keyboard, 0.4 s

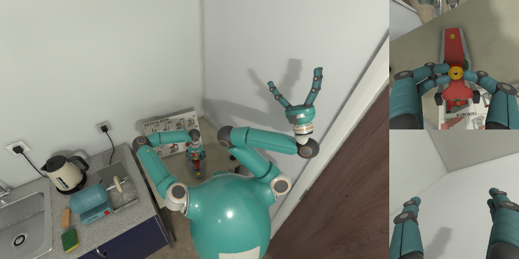R 298 363 561, -22 -77 60, 68 -56 -47, 126, tips 0 -75 146, 12 74 147, -12 74 147. L -45 1074 771, 0 100 0, -100 0 -6, 21, tips 0 23 129, 12 -16 130, -12 -14 131. Base. Camera 2045, -4 72 70, 100 5 0

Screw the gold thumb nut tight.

L> f2 e28 x17 thumb 0 -12 -6 index 0 10 -5 middle 0 7 -4
